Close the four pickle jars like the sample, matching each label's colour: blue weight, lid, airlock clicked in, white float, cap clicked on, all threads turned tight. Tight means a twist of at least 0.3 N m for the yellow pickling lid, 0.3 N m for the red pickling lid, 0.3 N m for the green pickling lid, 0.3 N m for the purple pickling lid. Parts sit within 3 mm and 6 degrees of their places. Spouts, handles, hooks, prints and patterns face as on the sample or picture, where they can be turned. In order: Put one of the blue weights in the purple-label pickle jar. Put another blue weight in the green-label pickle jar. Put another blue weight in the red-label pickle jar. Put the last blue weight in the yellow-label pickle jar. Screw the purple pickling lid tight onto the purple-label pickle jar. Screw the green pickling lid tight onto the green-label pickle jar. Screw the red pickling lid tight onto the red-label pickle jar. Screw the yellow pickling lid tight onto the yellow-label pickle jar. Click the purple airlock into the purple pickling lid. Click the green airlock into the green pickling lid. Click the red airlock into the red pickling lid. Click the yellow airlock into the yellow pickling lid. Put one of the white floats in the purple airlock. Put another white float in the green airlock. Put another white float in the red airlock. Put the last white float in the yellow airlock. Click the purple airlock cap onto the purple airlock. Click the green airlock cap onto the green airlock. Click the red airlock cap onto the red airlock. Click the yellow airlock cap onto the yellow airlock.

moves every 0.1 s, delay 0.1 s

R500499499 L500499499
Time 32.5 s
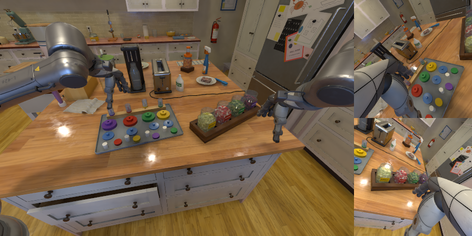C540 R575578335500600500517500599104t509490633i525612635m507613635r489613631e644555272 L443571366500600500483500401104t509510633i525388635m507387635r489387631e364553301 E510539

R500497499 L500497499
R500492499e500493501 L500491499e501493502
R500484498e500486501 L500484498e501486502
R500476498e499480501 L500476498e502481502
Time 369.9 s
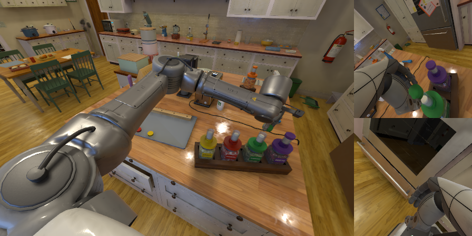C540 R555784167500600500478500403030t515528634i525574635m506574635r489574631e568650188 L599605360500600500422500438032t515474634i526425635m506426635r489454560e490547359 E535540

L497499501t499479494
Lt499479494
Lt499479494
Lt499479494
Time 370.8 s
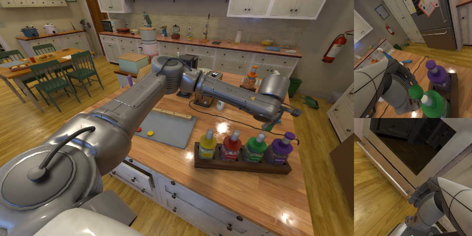C540 R555784168500600501478500403030t515528634i525574635m506574635r489574631e567650188 L599606360502600497421500438032t515474634i526426635m506426635r489454560e488548360 E535540

L496516503492500495500t498479494m501509497
L498512501t498479494
L499509499t498479494
L501506496t498482496i499508498m500508498
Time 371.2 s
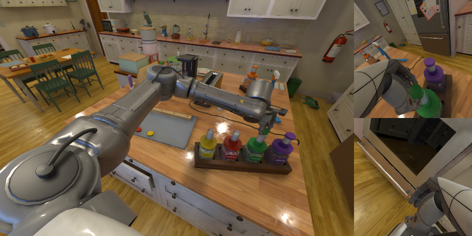C540 R555784167500600500478500403030t515528634i525574635m506574635r489574631e568650188 L598613361509599486421498438032t515474634i526425635m507426635r489454560e484556361 E535540

L502502495502500501500t498482496
L501501496504500503500t498482495e510494497
L500501497505500504500t498482495
L500502498505500504500t498482495
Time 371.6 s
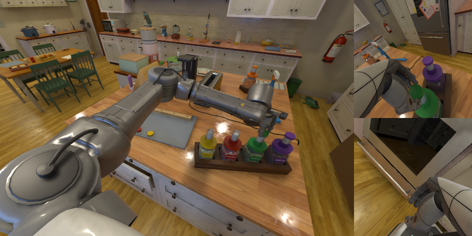C540 R555784167500600500478500402030t515528634i525574635m506574635r489574631e567650188 L599615360507599488421498438032t515474634i526425635m507426636r489454560e486556361 E535540

L500502498504500503500t498483496
L499501499503500502500t498483496
Lt498483496
Lt498482496
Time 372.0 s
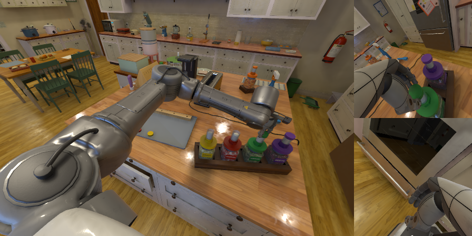C540 R555784168500600500478500403030t515528634i525574635m506574635r489574631e567651189 L599616360503600494422498438032t515474634i526425635m507425636r489454560e488555360 E535540

L499499499t498482496
Lt498482496
Lt498482495m499509497
Lt498482495
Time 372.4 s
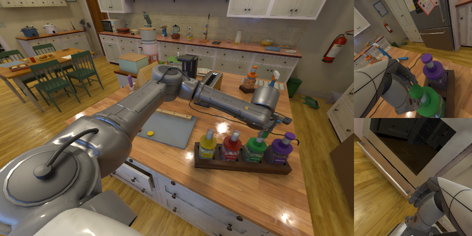C540 R555784167500600500478500402030t515528634i525574635m506574635r489574631e567650188 L599616360502600494422498438032t515474634i526425635m507425636r489454560e489555360 E535540

L499499498t498482495
Lt498483496m500509497
Lt498483496
Lt497483496
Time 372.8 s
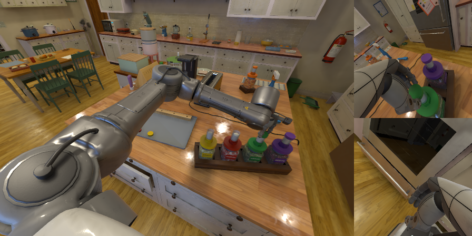C540 R555784167500600500478500402030t515528634i525574635m506574635r489574631e567650188 L599616360502600494422498438032t515474634i526425635m506425636r489454560e489555360 E535540

Lt497483496
Lt499491498i499504499m500505499
L499498499500502500500t500499500i500500501m500501500
Lt500501500i500499500m500499500
L499498499
Lt500501500i500499500m500499500
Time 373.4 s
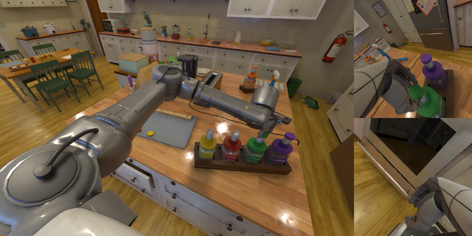C540 R555784167500600500478500402030t515528634i525574635m506574635r489574631e567650188 L599616360502600494420498440035t514475634i526424636m507424636r489454560e488555360 E535540

Li500499500m500499500
Lt499504500i500496500m500496500
Li500497499m500496499
L499494499t500502500i500498500r500501502
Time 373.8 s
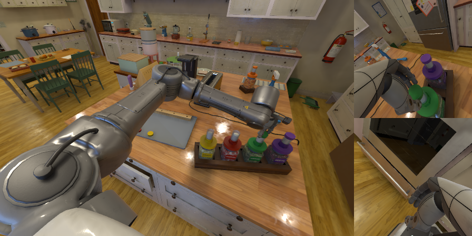C540 R555784167500600500478500403030t515528634i525574635m506574635r489574631e567651188 L599616360502600494420498439039t514477634i526422636m507422636r489454560e488555360 E535540

L499486499r500501505
L498484499i499500500r500502508
L498490499m500501500r500502507
Lr500501505
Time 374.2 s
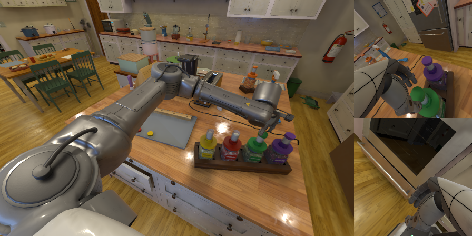C540 R555784167500600500478500402030t515528634i525574635m506574635r489574631e567651188 L599612360502600494420498439043t514479634i526420635m507419635r489455565e488553360 E535540

L499498500r500501503
Lr500500502
hold
Lt500498500i500501500m500501500r500500501
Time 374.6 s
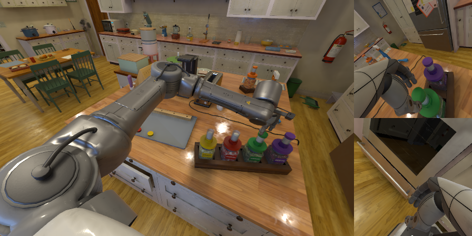C540 R555784167500600500478500403030t515528634i525574635m506574635r489574631e567650188 L599611360502600494420498439043t514479634i526420635m507420635r489457571e488552360 E535540

Lt501494500i500504500m500505500
Lt501491500i500508500m500508500
Lt502489500i500510500m500510500
Lt502489500i500511500m500511500
Lt500497499i500501500m500501500
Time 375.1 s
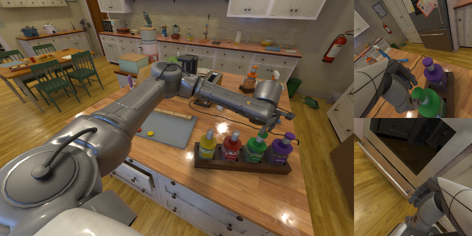C540 R555784167500600500478500403030t515528634i525574635m506574635r489574631e567651188 L599611360502600494420498439027t515470634i526428635m507428635r489457571e488552360 E535540

Lt501491497i499504499m500504498r500500498
Lt500499500i500502500m500502500r500500501
Lt499500500i500501500m500501500r500500501
Lt500494498i500503499m500503499r500499499
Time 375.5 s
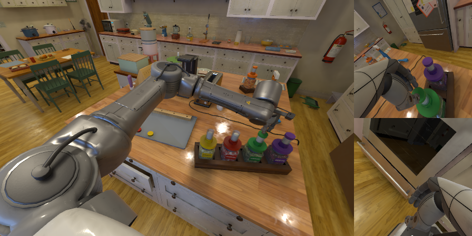C540 R555784167500600500478500403030t515528634i525574635m506574635r489574631e567651188 L599611360502600494420498439012t517462633i525433635m507434634r489457570e488552360 E535540

Lt500502501i500500501m500500501r500499500
Lt499501500i500499500m500500501r501500500
Lt500495499i500503499m500503499r500500499
Lt500501501i500502500m500501500r500501500
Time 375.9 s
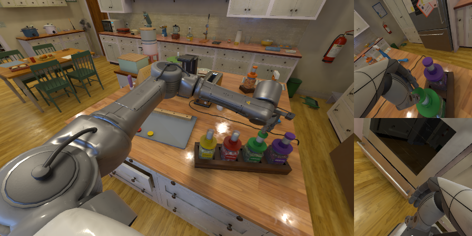C540 R555784167500600500478500403030t515528634i525574635m506574635r489574631e567651188 L599611360502600494420498439013t516463633i525434635m507434635r490456571e488552360 E535540

Lt500499500i500501500m500502499
Lt500493498i499504499m500504499r500500498
L499500500t500501500i500499500m500499500r500500501
L499503500501500500500t500495499i500502500m500502500r500500499
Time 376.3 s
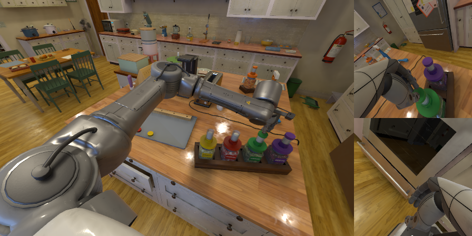C540 R555784167500600500478500403030t515528634i525574635m506574635r489574631e567651188 L599611360502600494420498439003t517457632i525438634m507438634r489457570e488552360 E535540

L500507500502500501500t499506502i501498501m500497501r500500502
L500509499503500501500
L500510499503500501500m500498501
L499511499503500501500
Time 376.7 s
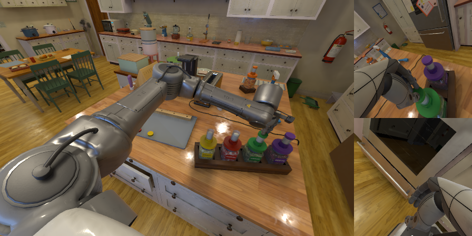C540 R555784167500600500478500402030t515528634i525574635m506574635r489574631e567651189 L599614360501600497420499439007t517460634i525437635m507437634r489457571e489553360 E535540

L498514499502500501500t499503501i500498501
L498515499501500501500t499504501m500498501
hold
L499515500t499506502i500498501m501498502
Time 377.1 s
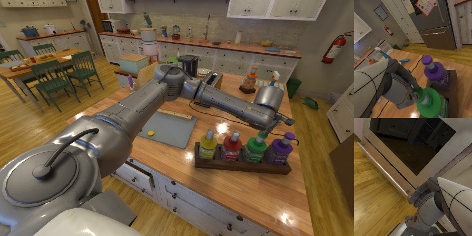C540 R556784168500600501478501403030t515528634i525574635m506574635r489574631e568651190 L600614361501600500420501440007t517460633i525437635m506437635r489457571e491554360 E535540

Lt499506502
L498514500t498509502i501494501m501495502
L498507500500501501500t498514501i501490501m500490501
L498498500500502501500t497519501i501484501m500484501e499493501
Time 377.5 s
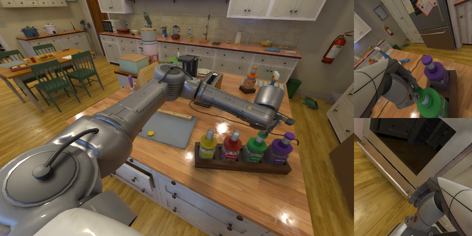C540 R556784168500600501478501403030t515528634i525574635m506574635r489574631e568651190 L600614361501600500420500440007t517460633i525437635m507437635r489457571e491554360 E535540

L497486500t496525501i501480501m500480501
L492475501500499500500t497520500i500483500m500480500
L474473506500494500500t499507500i499493500m500492500
L456479513500489500500t500499500i499500500m500500499
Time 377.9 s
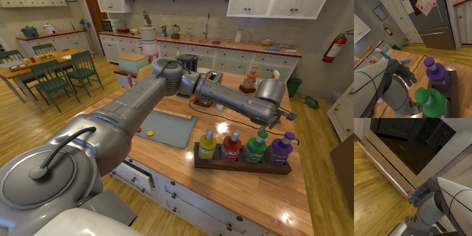C540 R554784167500600500478500402030t515528634i525574635m506574635r489574631e567650188 L597608360500600500420500440054t513485634i526416636m507414635r489457571e488549359 E535540

L441489519500485500500t501495500m500504500e454490511
L435497523500484500500i500502500m500503500e448493510
L432501525500483500500e444496508
L432501524499483501500e446497504
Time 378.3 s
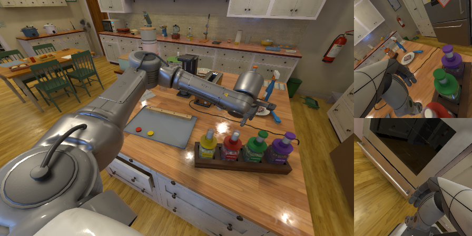C540 R555784167500600500478500402030t515528634i525574635m506574635r489574631e568650187 L574604369501600500434501425048t513481634i525417636m507417635r489457571e471545364 E535540

L432500523499483501500e445496501
L432501522500483501500e448494497
L432500523500483501500
L432501523500483501500
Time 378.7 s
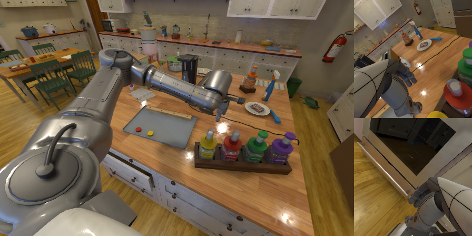C540 R555784167500600500478500403030t515528634i525574635m506574635r489574631e568650188 L547604378501600500454501411048t513481634i525417636m507417635r489457571e448543364 E535540

L433505523500483501500
L434511523500483501500e453497487
L436518522499483501500e458499486
L437523521500483501500e460501485
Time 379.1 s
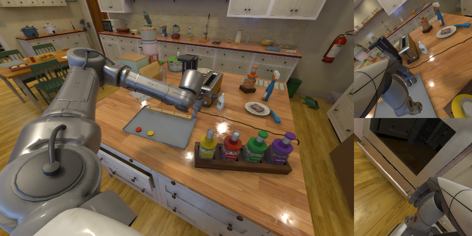C540 R555784167500600500478500403030t515528634i525574635m506574635r489574631e568650188 L520607388501600500476500403048t513481634i525417636m507417635r489457571e427542360 E535540

L438527521500483501500
L439527521500483501500
L440526520500483501500
L440527520500483500500
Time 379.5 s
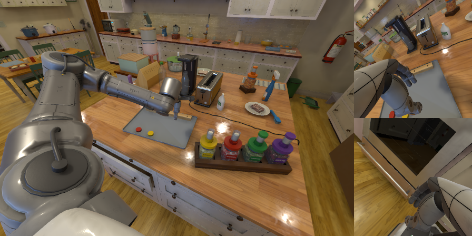C540 R555784167500600500478500402030t515528634i525574635m506574635r489574631e568650188 L495618397500600499500499400048t513481634i525417636m507417635r489457571e412543353 E535540

L439527520500483500500e478500486
L439527520501483501500
L439526520501483501500
L440526520501484500500
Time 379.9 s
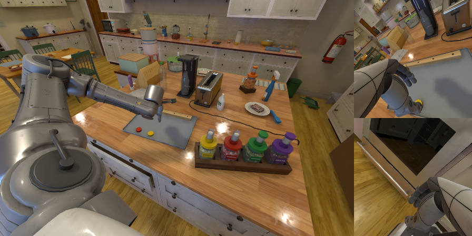C540 R555784168500600500478500402030t515528634i525574635m506574635r489574631e568650188 L470630405500600499524499403048t513481634i525417636m507417635r489457571e402544347 E535540

L440526520500484500500
L441526520500484501500
L447523518501485501500e497504498
L454520515501487501500
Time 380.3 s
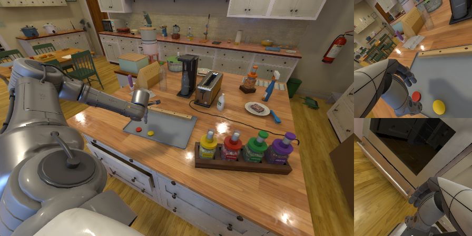C540 R556784168500600500478500402030t515528634i525574635m506574635r489574631e568650188 L445641414500600499545499411048t513481634i525417636m507417635r489457571e396546343 E535540

L466513511
L476510506500497500500
L488504502
hold
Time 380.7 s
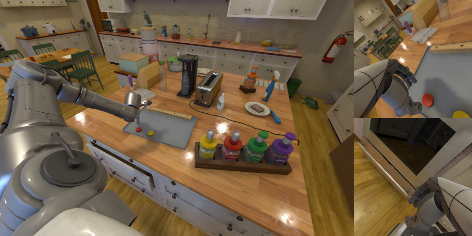C540 R556784167500600500478500403030t515528634i525574635m506574635r489574631e568650188 L432647418500600499553499415048t513481634i525417636m507417635r489457571e395547342 E535540

hold
hold
hold
hold
L501498499
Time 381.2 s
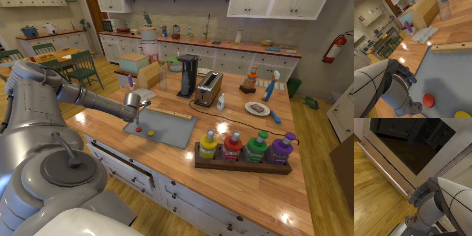C540 R556784167500600500478500403030t515528634i525574635m506574635r489574631e568650188 L432647418500600499553499415048t513481634i525417636m507417635r489457571e395547342 E535540

L502498499
hold
hold
hold
L500519498501500500500
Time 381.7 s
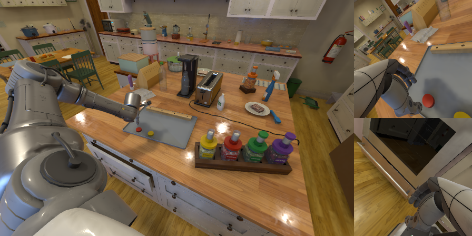C540 R556784167500600500478500402030t515528634i525574635m506574635r489574631e568650188 L432647418500600499553499415048t513481634i525417636m507417635r489457571e395547342 E535540

L500538498
L500546498
L501539499
L500528498
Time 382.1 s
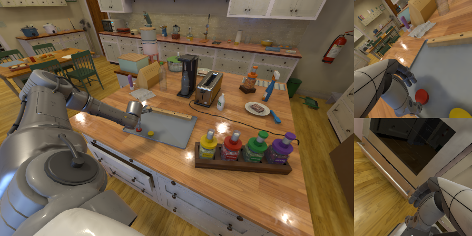C540 R556784167500600500478500402030t515528634i525574635m506574635r489574631e568650188 L433661418500600500553500415048t513481634i525417636m507417635r489457571e398555344 E535540

L500518497
L500508497
hold
hold
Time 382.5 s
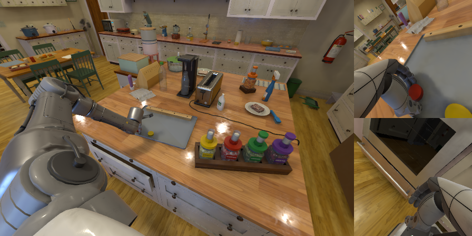C540 R556784168500600500478500403030t515528634i525574635m506574635r489574631e568650188 L433668418500600500553500415048t513481634i525417636m507417635r489457571e400561345 E535540

hold
Lt500497500i500504500m500504500
Lt501496500i500506500m500505500
Lt501496500m500505500
Lt501496500i500506500m500505500
Lt501496500i500506500m500505500
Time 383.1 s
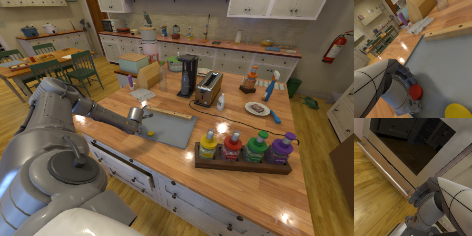C540 R555784168500600500478500402030t515528634i525574635m506574635r489574631e568650188 L433668418500600500553500415039t514477634i525422636m507422635r489457571e400561345 E535540

Lt501496500i500506500m500505500
Lt500501500i500504500m500500499
Lt501492499i500505499m500503499r500500499
Lt501483496i499508497m500507497r500500497
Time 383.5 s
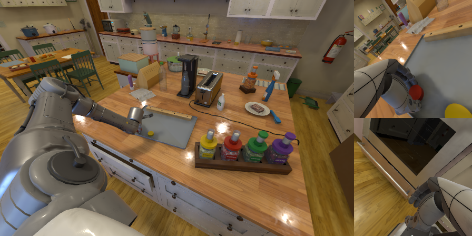C540 R555784168500600500478500402030t515528634i525574635m506574635r489574631e568650188 L432668418500600500553500415036t514477634i526426636m507425635r489457571e400561346 E535540

Lt502476494i499511497m499510497
L500494499t502478494r500500497
L500483499t502478494i498511497m499510497r500500497e499488501
L505469497501503500500t502478494r500500497
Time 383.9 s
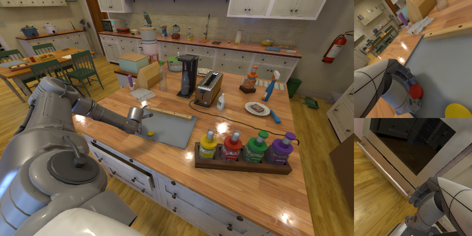C540 R556784167500600500478500403030t515528634i525574635m506574635r489574631e568650188 L432667418500600500553500415032t514474634i526426636m506426635r489456568e399561345 E535540

L514457493500507500500t502479494i498512497r500500497
L527453487500511501500t502479494r500499497
L542457481500515501500t502478494r500499497
L553462477500518500500t501478494r500499497
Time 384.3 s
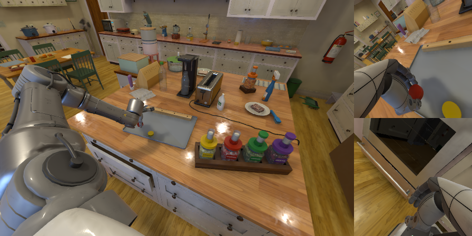C540 R556784167500600500478500402030t515528634i525574635m506574635r489574631e569650188 L440651415499600501543501410032t514474634i526426635m506426635r489456564e396551343 E535540

L558465476499518500500t501478494
L558465476499518500500t501478494r500499498e508489505
L558466475499518500500t501478494e510490507
L557466474500518499500t501478494r500499499e510492507
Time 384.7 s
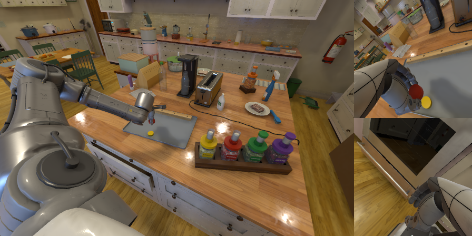C540 R555784167500600500478500403030t515528634i525574635m506574635r489574631e569650188 L463637406499600501519501402032t514474634i526426635m506426635r489455561e397546343 E535540

L557466474500518499500t501478494r500499499e514494509
L557466475499518500500t501478494
L558466475499519500500t501478494
L558466475500518500500t501478494
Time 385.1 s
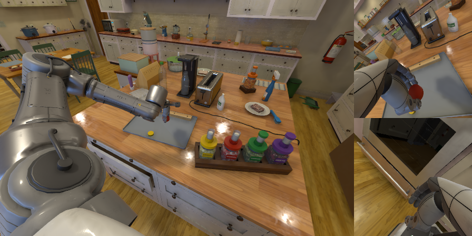C540 R556784168500600500478500403030t515528634i525574635m506574635r489574631e569650188 L486623396499600501494500400032t514474634i526426635m506426635r489454560e403543347 E535540

L557467474500518500500t501478494
L558469474500518500500t501478494e532494517
Re499500501 L560473473499518500500t501478494e536494517
L561477474499518499500t501478494e541496517
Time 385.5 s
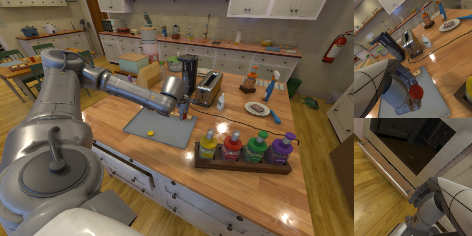C540 R555784168500600500478500403030t515528634i525574635m506574635r489574631e568651188 L510611386499600501468501405032t514474634i526426635m506426635r489454560e413542353 E535540

Re503501498 L562483473500518499500t501478494
L564485472500518499500t500478494
L564488472500518500500t500478494m501510497
L564490472500518500500t500478494
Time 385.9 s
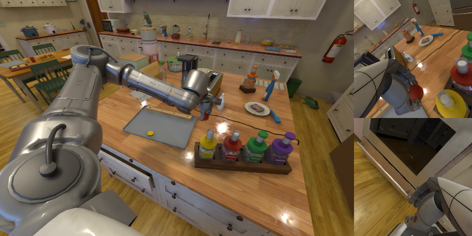C540 R555784168500600500478500403030t515528634i525574635m506574635r489574631e568650188 L536604376500600500446500416032t514474634i526426635m506426635r489454560e430540360 E535540

L563491472500518500500t500478494e553501509
Re500500500 L559493473500517499500t500478494e551500505
L552495476500515499500t500478494m499510497e546501502
L538503482500510499500t500478494e534507501
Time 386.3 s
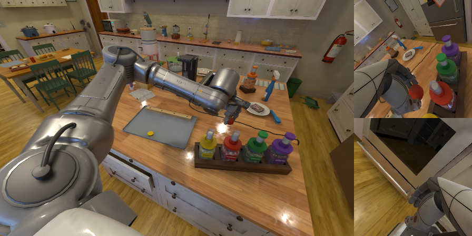C540 R555784167500600500478500402030t515528634i525574635m506574635r489574631e567650188 L561601365499600500427499432032t514475634i526426635m508426635r489454560e452541364 E535540

L522510489500505499500t500478494e520512501
L508514496t500478494e509513501
L501508499t500478494e504506500
Lt500478494
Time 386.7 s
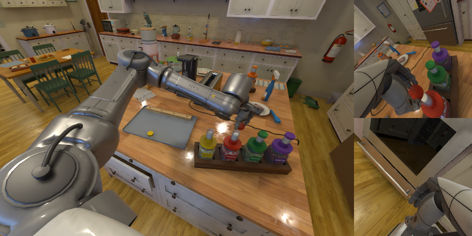C540 R555784167500600500478500402030t515528634i525574635m506574635r489574631e567650188 L569605362499600500422499437032t514474634i526426635m507426635r489454560e462544365 E535540

Lt500478494
Lt500478494
Lt500478494
Lt500478494
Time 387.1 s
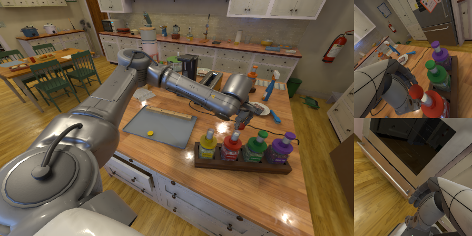C540 R555784167500600500478500402030t515528634i525574635m506574635r489574631e568650188 L569605362499600500422500437032t514474634i526426635m507426635r489454560e462544365 E535540

L498500500t500478494
L497500500t500478494
Lt500478494
Lt500478494
Lt500478494
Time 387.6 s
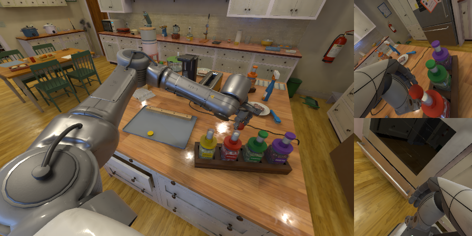C540 R555784167500600500478500403030t515528634i525574635m506574635r489574631e568650187 L569605362499600500422500437032t514474634i526426635m507426635r489454560e462544365 E535540

L499500499499500499500t500478494
L498508502496500496500t500478494
L496517505492500493500t500478494
L496519505493500494500t500478494
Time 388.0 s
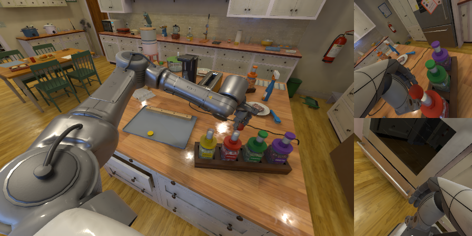C540 R555784168500600501478500403030t515528634i525574635m506574635r489574631e568650188 L569607363503600497422500437032t514474634i526426635m507426635r489454560e460545365 E535540

L497514502t500478494
L499509499499500499500t500478494
L501507497t500478494
L502504496501500500500t500478494
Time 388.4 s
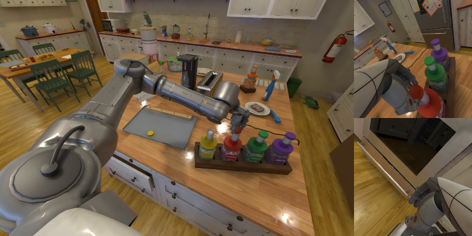C540 R555784167500600500478500403030t515528634i525574635m506574635r489574631e568650187 L568613363507599491422500437032t514474634i526426635m507426635r489454560e457551365 E535540

L502502496502500501500t500478494
L501501497504500503500t500478494
L501501497505500504500t500478494
L501502497505500504500t500478494
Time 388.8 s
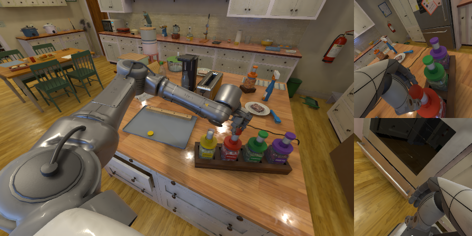C540 R555784167500600500478500403030t515528634i525574635m506574635r489574631e568650187 L569615363504600495422500437032t514474634i526426635m507426635r489454560e459552365 E535540

L500502498504500503500t500478494
L500501498503500502500t500478494
Lt500478494
Lt500478494
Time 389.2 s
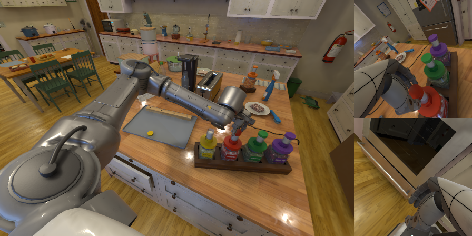C540 R555784167500600500478500403030t515528634i525574635m506574635r489574631e568650187 L569616362500600500422500437032t514475634i526426635m507426635r489454560e462552365 E535540

L499499499t500478494
Lt500484496i499509498m500507498
L499499499500501500500t500494499i500503499m500503499
L499498499500502500500t500501500i500499500m500499500
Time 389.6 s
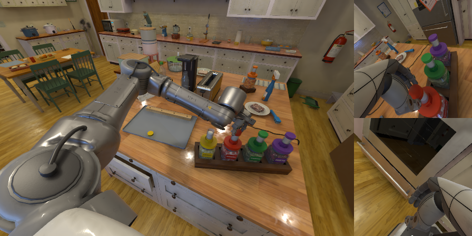C540 R555784167500600500478500403030t515528634i525574635m506574635r489574631e568650187 L569616362500600500422500437033t514475634i526426636m507426635r489454560e462552365 E535540

hold
Li500499500m500499500
Lt500501500i500499500m500499500
Lt500503500i500497500m500497500
